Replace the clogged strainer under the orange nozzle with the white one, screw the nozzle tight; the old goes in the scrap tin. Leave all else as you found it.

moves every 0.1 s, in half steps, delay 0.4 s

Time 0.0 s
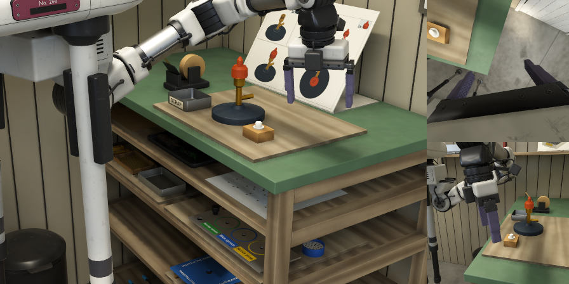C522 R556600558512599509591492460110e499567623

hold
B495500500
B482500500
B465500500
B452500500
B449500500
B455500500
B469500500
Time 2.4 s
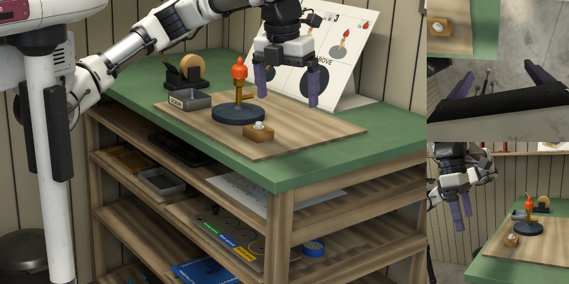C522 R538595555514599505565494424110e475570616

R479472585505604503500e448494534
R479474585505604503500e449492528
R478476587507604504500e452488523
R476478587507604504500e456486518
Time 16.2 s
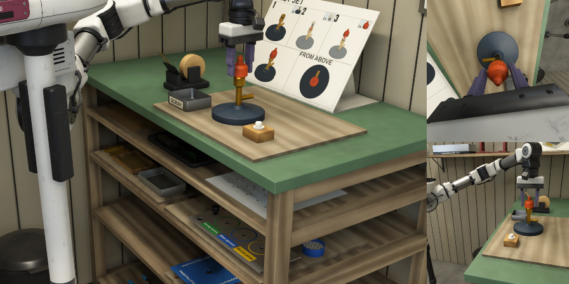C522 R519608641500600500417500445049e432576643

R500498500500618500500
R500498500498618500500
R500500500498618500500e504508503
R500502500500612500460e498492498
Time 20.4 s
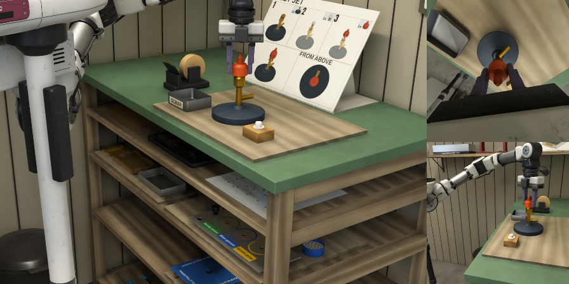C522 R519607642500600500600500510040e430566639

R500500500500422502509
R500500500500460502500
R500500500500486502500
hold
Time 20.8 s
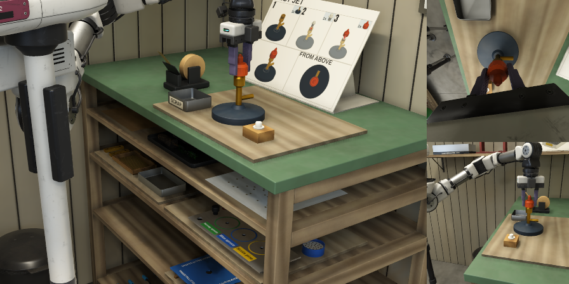C522 R519607642501600500559500581040e429565638

hold
hold
hold
R500500500500546500500
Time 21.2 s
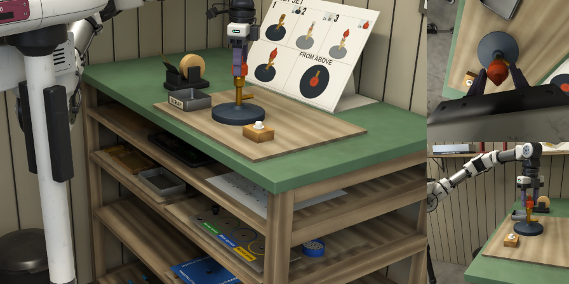C522 R519607642500600500526500597049e429562637

R500500500500590500500
R500500500498612500500
R500500500498614500500
R500500500500614498500
R500500498500614498500
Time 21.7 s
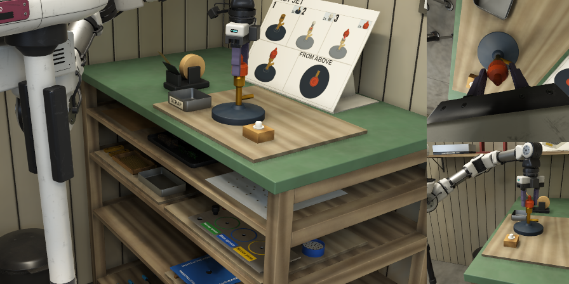C522 R519607642500600500544500590049e430563637

R500500500500614500500
R502500500500616500500e512532511
R500502500500616500500
R500500500500614500500
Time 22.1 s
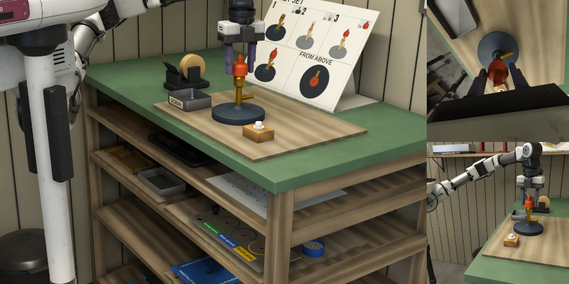C522 R519607642500600500595500531049e430569640

R500500500500614500500e504506503
R500500500498614500500e500496500
R500500500498614500500
R500500500500614500500e500500500
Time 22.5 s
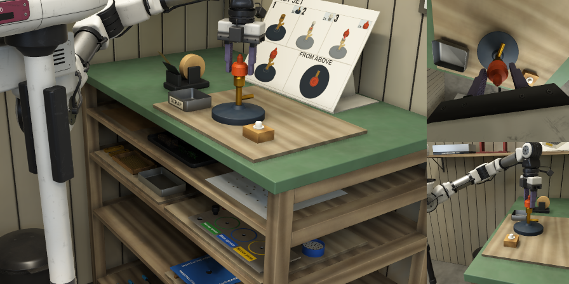C522 R519607642500600500588500452049e432575642

R500500500500614500500e498496498
R500500500500614500500
R500500500498614500500e500500500
R500500500498616500500e500492498
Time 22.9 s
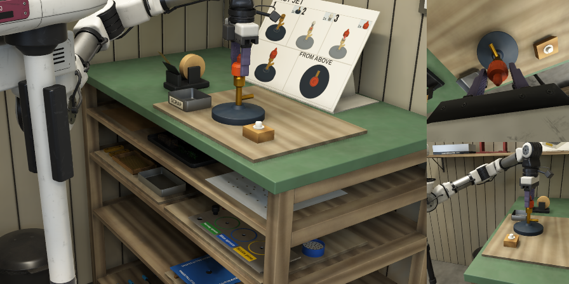C522 R519607642500600500527500404049e432576643

R500500500500616500500
R500500500500614500500e502510502
R500500500500614500500e498498500
R500500500500614500500
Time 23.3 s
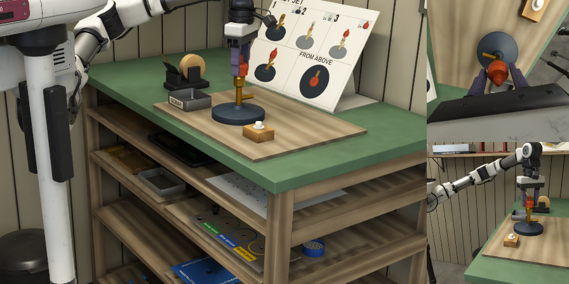C522 R519607641500600499449499414049e433576643

R500500500500614500500e500502500
R500502500498614500500e498494498
R500500500498614500500
R500498500500614500500
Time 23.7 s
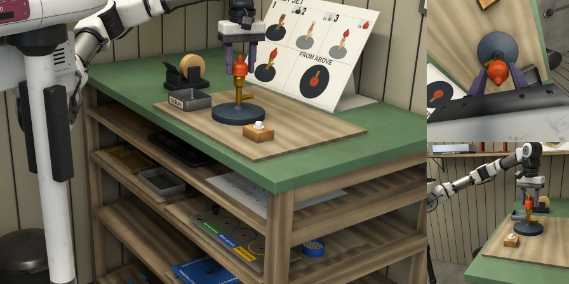C522 R519607642500600500403500478049e432576643

R500500500500616500500e500498500
R500500500500608500460e496490497
R500498500500576500460
R500500500500538500460
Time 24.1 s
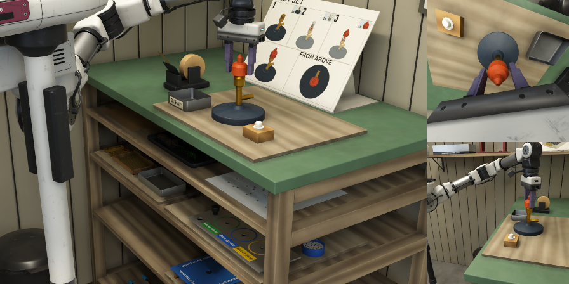C522 R519607641500600500416500555049e432576642

R500502500500514500500
R500500500500504500460
R500500500500500500490
R500500500500498500490
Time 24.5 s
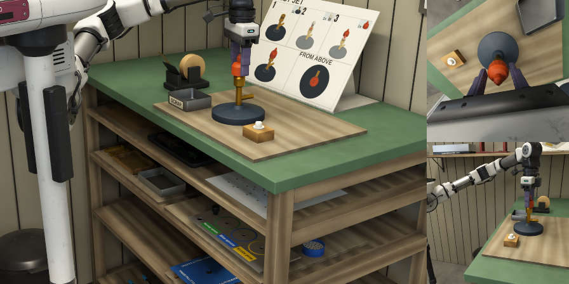C522 R519607642500600500467500594046e433576643

R500500500500500500490
hold
hold
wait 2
R500500500500454500500
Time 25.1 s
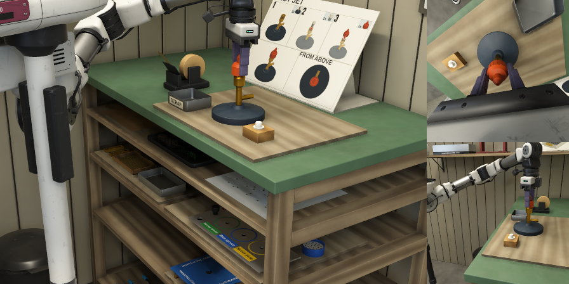C522 R519607642500600500469500595040e433576643

R500500500500410500500
R500500500500388500500
R500500500500388500500
R500500500500386500500
R500498498500386500500
R500498498502386500500e493464486
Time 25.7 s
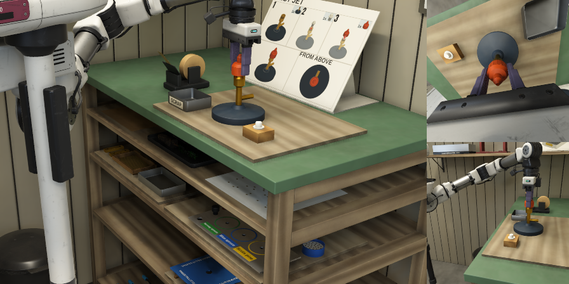C522 R519607642500600500442500581040e432575642

R500498498502388500500
R500498498500388502500e501492496
R500498498500386502500
R500498498502386502500e504506501
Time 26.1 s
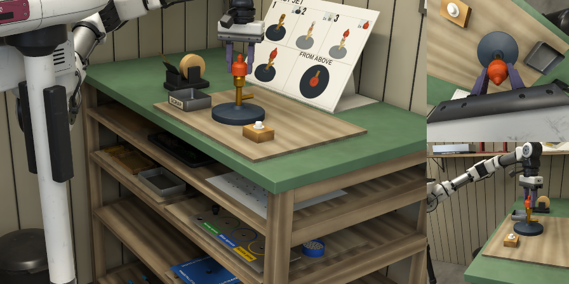C522 R519607642500600500401500515040e431570640

R500498498500386502500
R500498498500386502500e506504501
R500498498500386502500e504504501
R500498498500388502500
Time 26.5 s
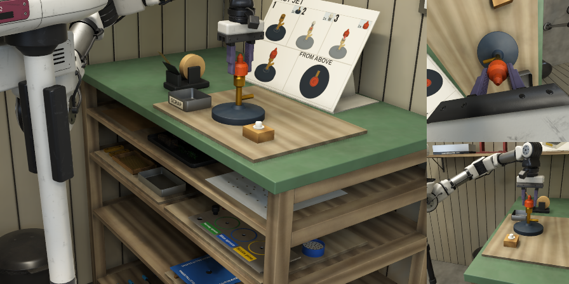C522 R518607642501600500426500432040e430566639

R500496500500388502500e504500499
R502496500500386502500
R502496500500386500500e504504503
R502496500500386500500e502502502
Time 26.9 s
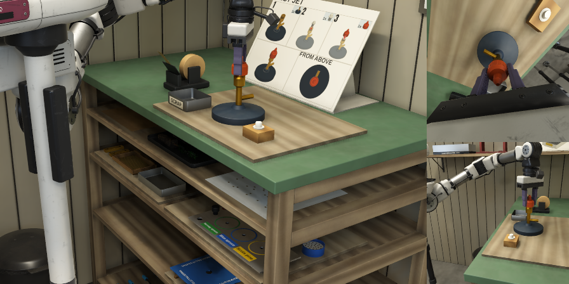C522 R518607642500600500487500401040e430567639

R502496500500386500500e502500500
R500496500502386500500e502502500
R500496500502386500500
R500496500502386500500e502502500
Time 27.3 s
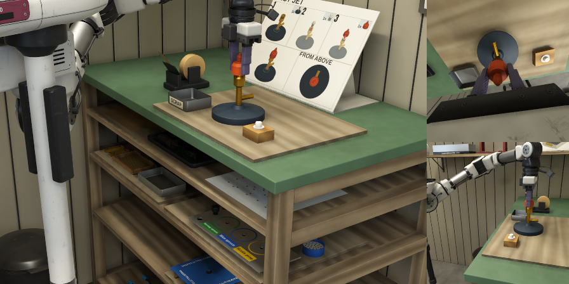C522 R518607642500600500562500422040e430566639

R500496500502386502500
R500496500502386502500e501494496
R500496500502388502500e504498499
R500494500502404502500
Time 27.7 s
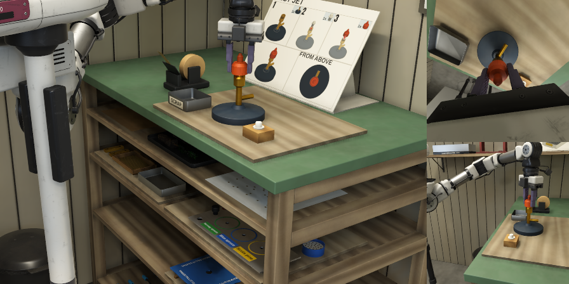C522 R519607641500600500599500490040e430566639

R500494500500420502500
R500498500500432502500
R500500500500442500500
R500500502500460500500e498494498
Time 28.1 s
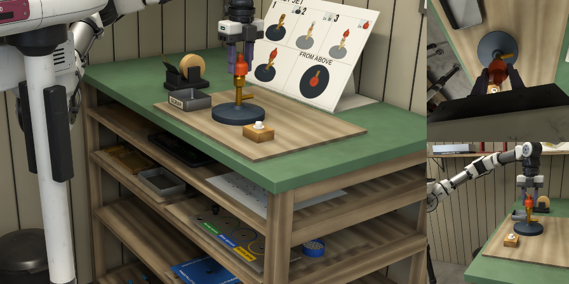C522 R519607642501600500577500564040e430566639

R498500500500476500500
hold
R500500500
R500498500500500500500
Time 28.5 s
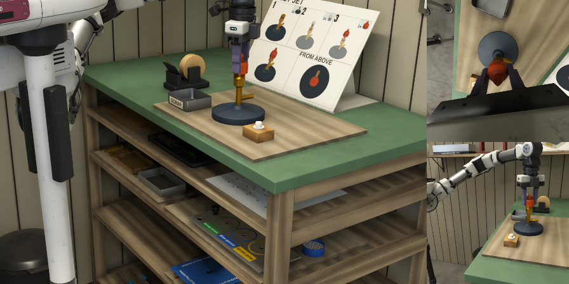C522 R519606642500600500536500593040e430563637

hold
R500496500
R500476500
R501458504500502500500
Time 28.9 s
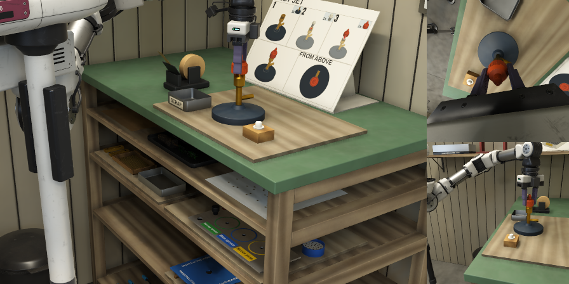C522 R519606642500600500526500597040e430562637

R503456525500514500500
R506472550500526500500
R507502567500540500500
R507528567500548500500
